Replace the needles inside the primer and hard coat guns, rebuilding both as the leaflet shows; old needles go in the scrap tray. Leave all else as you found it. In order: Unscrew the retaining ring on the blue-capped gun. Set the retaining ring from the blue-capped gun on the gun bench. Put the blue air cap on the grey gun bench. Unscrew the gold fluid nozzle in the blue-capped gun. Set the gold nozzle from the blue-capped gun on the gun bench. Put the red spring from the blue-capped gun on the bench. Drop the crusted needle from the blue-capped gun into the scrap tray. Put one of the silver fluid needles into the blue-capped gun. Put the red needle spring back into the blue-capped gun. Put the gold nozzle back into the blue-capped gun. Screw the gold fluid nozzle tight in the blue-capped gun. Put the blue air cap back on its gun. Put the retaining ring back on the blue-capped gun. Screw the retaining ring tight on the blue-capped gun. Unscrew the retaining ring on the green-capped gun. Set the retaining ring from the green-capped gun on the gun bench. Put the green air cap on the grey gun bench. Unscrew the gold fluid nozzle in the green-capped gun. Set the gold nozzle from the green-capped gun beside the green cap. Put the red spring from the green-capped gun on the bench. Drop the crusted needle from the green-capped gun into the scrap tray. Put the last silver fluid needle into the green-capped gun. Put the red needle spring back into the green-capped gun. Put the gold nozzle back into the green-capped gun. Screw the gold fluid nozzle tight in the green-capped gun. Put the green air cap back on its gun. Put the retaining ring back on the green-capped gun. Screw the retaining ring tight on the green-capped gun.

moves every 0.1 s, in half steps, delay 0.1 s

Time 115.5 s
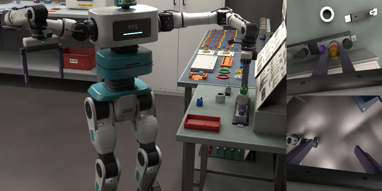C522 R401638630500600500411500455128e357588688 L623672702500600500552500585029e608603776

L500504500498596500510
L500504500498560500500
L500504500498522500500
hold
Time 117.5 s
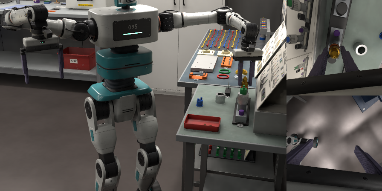C522 R401638630500600500411500455128e357588688 L623672702500600500404500474039e608602776

L500500500500390502500e500494498
L500500500500390502500
L500500500500390500500
L500500500500390500500
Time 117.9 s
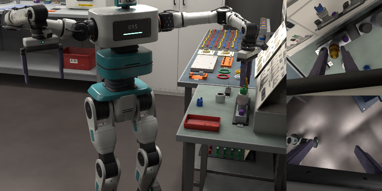C522 R401638630500600500411500455128e357588688 L623672702500600500455500411039e608602776

L500500500500390500500
L500500500500388500500e500492498
L500500500500388500500
L500500500500390500500
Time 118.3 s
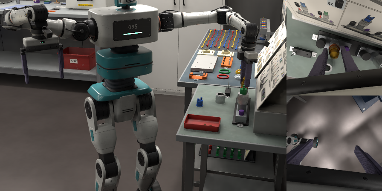C522 R401638630500600500411500455128e357588688 L623671702500600500536500407039e608601776

L500502500500390502500
L500500500500390502500
L500500500500398500500e500492498
L500500500500436498500
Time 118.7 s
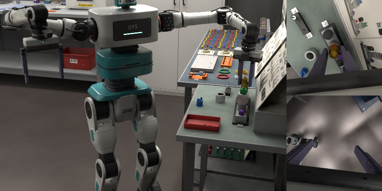C522 R401638630500600500411500455128e357588688 L623672702499600500593501462039e608601776

hold
L500500500500496500500
L500500500500500500461
hold
hold
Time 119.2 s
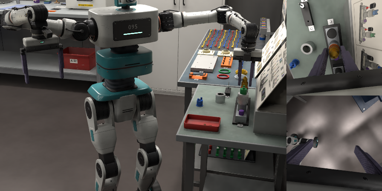C522 R401638630500600500411500455128e357588688 L623672702500600500596500472039e608600776

hold
hold
hold
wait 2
L500500500500546500500
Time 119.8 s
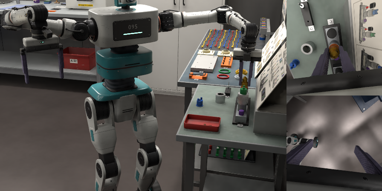C522 R401638630500600500411500455128e357588688 L623672702500600500596500471029e608600776

L500500500500592500500
L500500500500610500500
L500500500500610500500
L500500500500610500500e500498500
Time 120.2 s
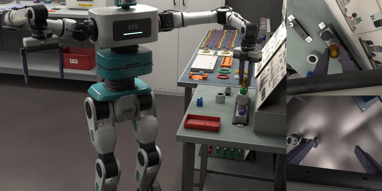C522 R401638630500600500411500455128e357588688 L623672702500600500559500419029e608602776

L500500500500610500500
L500500500500612500500
L500500500500612500500
L500500500500610500500e500496498
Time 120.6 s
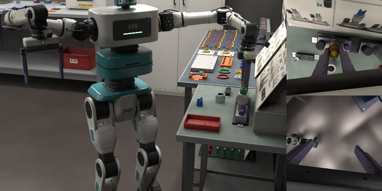C522 R401638630500600500411500455128e357588688 L623672702500600500479500402029e608602776

L500500500500610500500
L500500500500610500500
L500500500500610500500
L500500500500610500500e500500500
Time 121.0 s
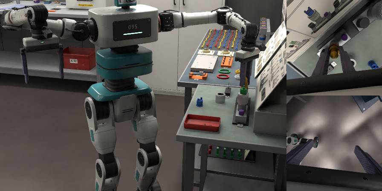C522 R401638630500600500411500455128e357588688 L623672702500600500414500450029e608602776

L500500500498610500500
L500500500498612500500
L500500500500612500500e500500500
L500500500500610500500
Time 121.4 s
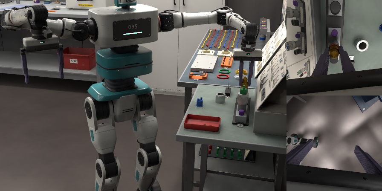C522 R401638630500600500411500455128e357588688 L623672702500600500405500531029e608602776

L500500500500610500500
L500500500500610500500e500496498
L500500500500610500500
L500500500500612500500
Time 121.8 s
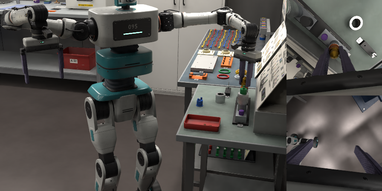C522 R401638630500600500411500455128e357588688 L623672702500600500458500591029e608602776

L500500500500612500500
L500500500498610500500
L500500500498610500500e500496500
L500500500498610500500
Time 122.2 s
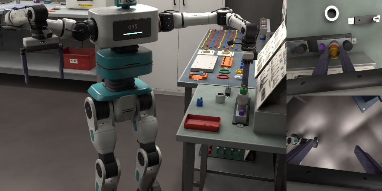C522 R401638630500600500411500455128e357588688 L623672702500600500540500592029e608603776

L500500500498604500510
L500500500498564500500
L500500500498522500500
hold
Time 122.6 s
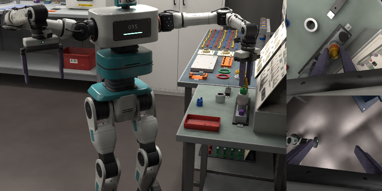C522 R401638630500600500411500455128e357588688 L623672702500600500585500553039e608603776

L500500500500492500500
L500500500500454500500
L500500500500412500500
L500500500500392500500e500492498
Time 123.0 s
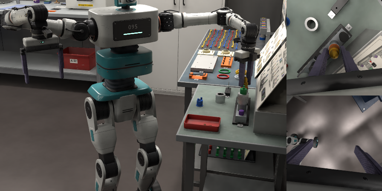C522 R401638630500600500411500455128e357588688 L623672702500600500570500571039e608603776

L500500500500390500500
L500498498500390500500
L500500500500390502500
L500500500500390502500
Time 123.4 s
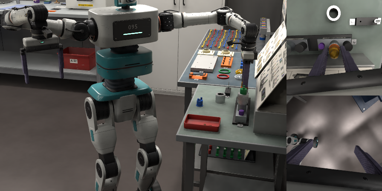C522 R401638630500600500411500455128e357588688 L623672702500600500494500600039e608603776

L500500500500388500500e500496500
L500500500502388500500
L500500500500390500500
L500502500500390500500e500494498
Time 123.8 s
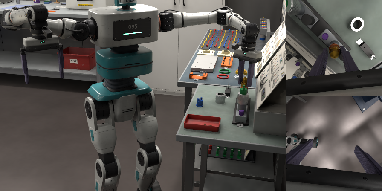C522 R401638630500600500411500455128e357588688 L623672702500600500422500562039e608603776

L500500500500390500500
L500498500500390502500
L500500502500390502500
L500502502500390500500
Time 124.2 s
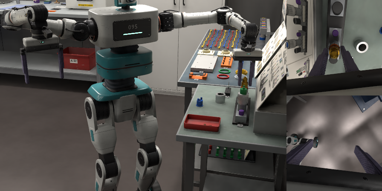C522 R401638630500600500411500455128e357588688 L623672702500600500401500484039e608602776

L500500500500390500500e500496500
L500500498500390502500
L500500498500388502500
L498500500500388500500
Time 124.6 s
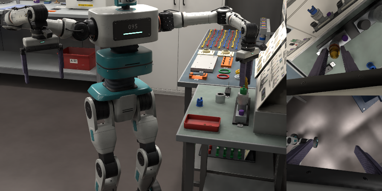C522 R401638630500600500411500455128e357588688 L623672702499600500446500416039e608602776

L500498500500390500500e500492498
L500500502500390500500
L500500500500390500500
L500500500500390502500
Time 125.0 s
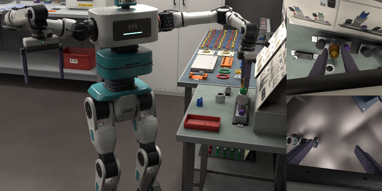C522 R401638630500600500411500455128e357588688 L623672702500600500526500403039e608601776

L500500500500390502500e500496498
L500500500500390500500
L500500500500398500500
L500500500500436500500
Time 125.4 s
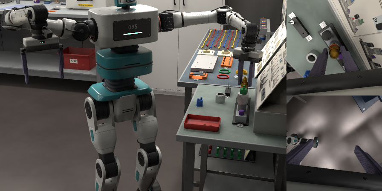C522 R401638630500600500411500455128e357588688 L623672702500600500589500454039e608601776

L500500500500476500500
L500500500
L500500500500500500461
hold
hold
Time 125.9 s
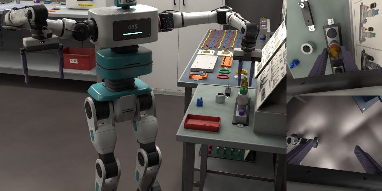C522 R401638630500600500411500455128e357588688 L623672702500600500596500472039e608601776

hold
hold
hold
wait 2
L500500500500548500500
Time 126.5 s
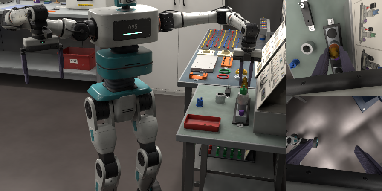C522 R401638630500600500411500455128e357588688 L623672702499600500596500472029e608601776

L500500500500594500500e500494498
L500500500500608500500
L500500500500610500500
L500500500500612500500
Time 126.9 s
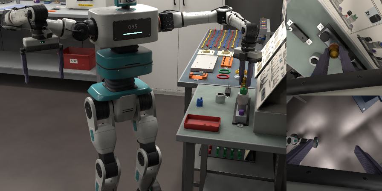C522 R401638630500600500411500455128e357588688 L623672702499600500550500413029e608601776

L500500500498610500500
L500500500498610500500e500496500
L500500500498610500500
L500500500498610499500
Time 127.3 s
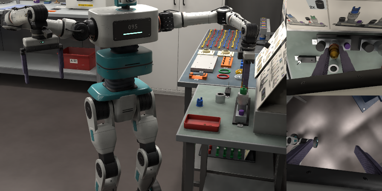C522 R401638630500600500411500455128e357588688 L623672702499600500469500405029e608601776

L500500500498612499500
L500500500498612500500
L500500500500610500500e500500500
L500500500500610500500
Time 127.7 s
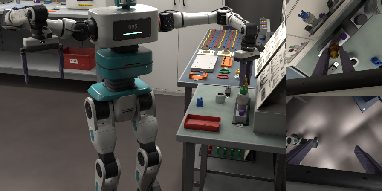C522 R401638630500600500411500455128e357588688 L623672702500600500409500459029e608602776

L500500500500610500500
L500500500500610500500e500496498
L500500500500610500500
L500500500500612500500
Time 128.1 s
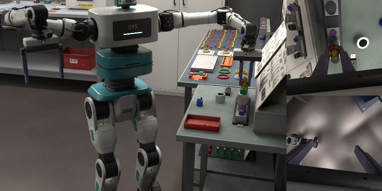C522 R401638630500600500411500455128e357588688 L623672702500600500408500540029e608602776

L500500500500612500500
L500500500500610500500
L500500500500610500500e500500500
L500500500500610500500
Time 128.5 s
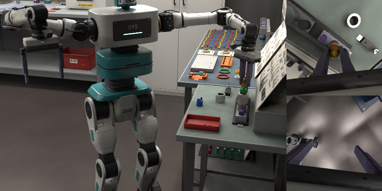C522 R401638630500600500411500455128e357588688 L623672702500600500468500595029e608603776

L500500500500610500500
L500500500500610500500e500500500
L500500500500612500500
L500500500500612500500
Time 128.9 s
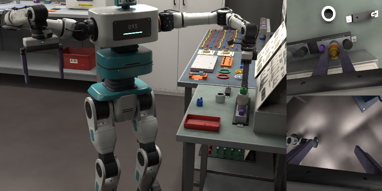C522 R401638630500600500411500455128e357588688 L623672702500600500549500587029e608603776

L500500500500602500510e500496498
L500500500500564500500
hold
hold
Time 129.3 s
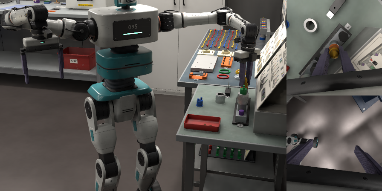C522 R401638630500600500411500455128e357588688 L623672702500600500585500553029e608603776

L500500500500500500500
hold
L500500500500492500500
L500500500500454500500
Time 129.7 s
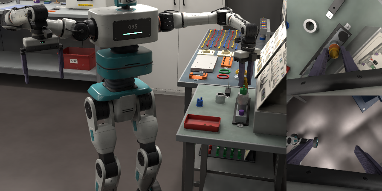C522 R401638630500600500411500455128e357588688 L623672702500600500584500555039e608603776

L500500500500412500500
L500500500500392500500
L500500500500390500500e500498500
L500500500500390500500
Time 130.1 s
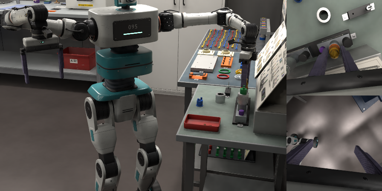C522 R401638630500600500411500455128e357588688 L623672702500600500525500597039e608603776

L500500500500390500500
L500500500500390502500e500496498
L500500500500390500500
L500500500500390500500
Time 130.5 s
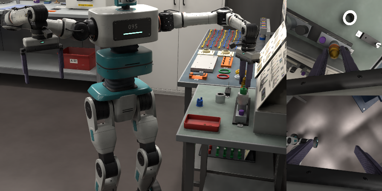C522 R401638630500600500411500455128e357588688 L623672702500600500445500584039e608603776

L500500500500388500500e500498500
L500500500500388500500
L500500500500390500500
L500500502500390502500e500494498
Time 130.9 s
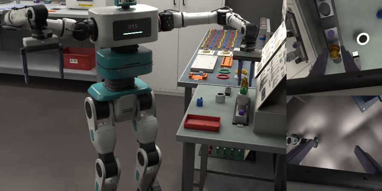C522 R401638630500600500411500455128e357588688 L623672702500600500401500515039e608603776

L500500500500390502500
L500500500500390500500
L500500500502390500500
L500500500500390502500
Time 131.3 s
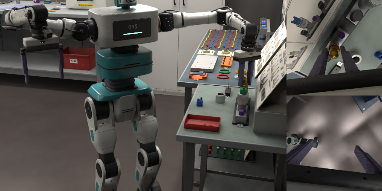C522 R401638630500600500411500455128e357588688 L623672703500600500422500437039e608602776

L500500500500390500500e500492498
L500500500500388500500
L500498498500390500500
L500500500500390502500
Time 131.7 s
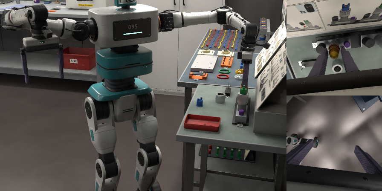C522 R401638630500600500411500455128e357588688 L623672702500600500495500400039e608601776

L500500500500390500500
L499502502500390500500e499492504
L498500500500390500500
L500498500500388500500
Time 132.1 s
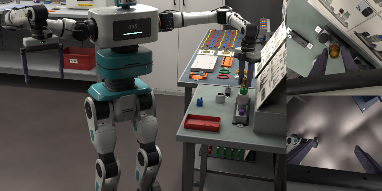C522 R401638630500600500411500455128e357588688 L623672703500600500571500429039e608601776

L502500500500396500500
L502502500500436500500
L500500500500478500500
hold
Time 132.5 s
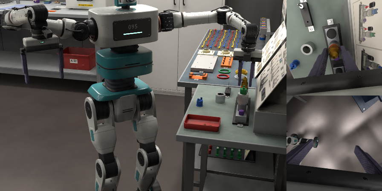C522 R401638630500600500411500455128e357588688 L623672702500600500596500472039e608601776

L500500500500500500461
L500500500
hold
hold
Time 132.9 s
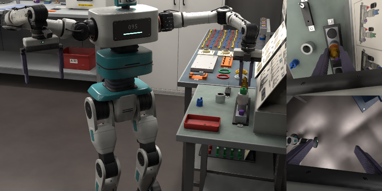C522 R401638630500600500411500455128e357588688 L623672702500600500596500472029e608601776

hold
hold
L500500500500546500500
L500500500498590500500e500496500
L500500500498604500500
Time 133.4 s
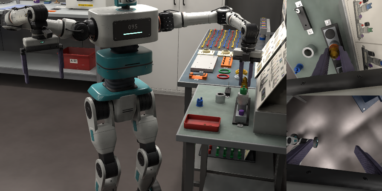C522 R401638630500600500411500455128e357588688 L623672702500600500581500442029e608601776

L500500500500604500500
L500500500500606500500
L500500500500606500500
L500500500500606500500e499498504
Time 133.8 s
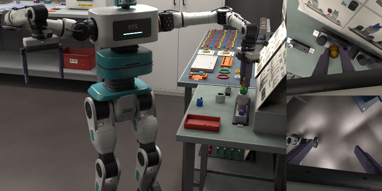C522 R401638630500600500411500455128e357588688 L623672702499600500516500401029e608602776

L500500500498606500500
L500500500498606500500
L500500500498606500500
L500500500498604500500e500496500
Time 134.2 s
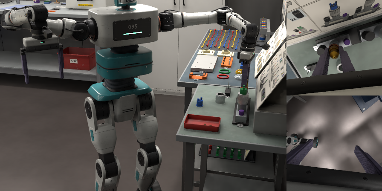C522 R401638630500600500411500455128e357588688 L623672702500600501440500420029e608602776

L500500500498604500500
L500500500498606500500
L500500500498606500500
L500500500498606500500
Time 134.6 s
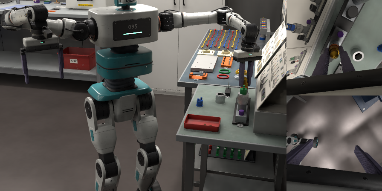C522 R401638630500600500411500455128e357588688 L623672702500600500401500487029e608602776

L500500500498598500500e500496500
L500500500500562500500
hold
L500500500500506500500
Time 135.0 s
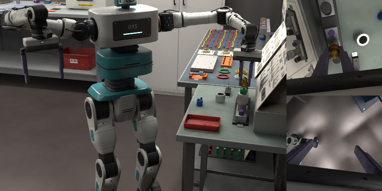C522 R401638630500600500411500455128e357588688 L623672702500600500405500532029e608602776

hold
hold
L500500500500502500519
hold
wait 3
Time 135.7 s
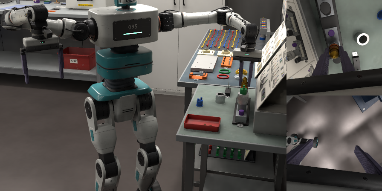C522 R401638630500600500411500455128e357588688 L623672702500600500406500533047e608602776

hold
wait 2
L500482500
L500462500
L500444500
